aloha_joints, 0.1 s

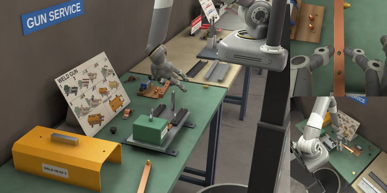R joints -33 52 -4 120 -64 45 -123, 446 44 126, 5 -60 -80, -98 -17 6, 16, tips 0 -20 175, 30 94 177, 0 19 178, -30 95 176. Torso joints 994. Base. Camera -301 1595 851, 45 -79 -42, -87 -49 0
[-0.579, 0.901, -0.070, 2.088, -1.115, 0.788, -2.142, 0.10, 0.000, -0.020, 0.175, 0.030, 0.094, 0.177, 0.000, 0.019, 0.178, -0.030, 0.095, 0.176, 0.994, 0.000, 0.000, 0.000]

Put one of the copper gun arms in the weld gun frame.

[-0.599, 0.865, -0.028, 2.077, -1.070, 0.866, -2.180, 0.00, 0.000, -0.001, 0.167, 0.030, 0.094, 0.177, 0.000, -0.011, 0.163, -0.030, 0.095, 0.176, 0.995, 0.000, 0.000, 0.000]
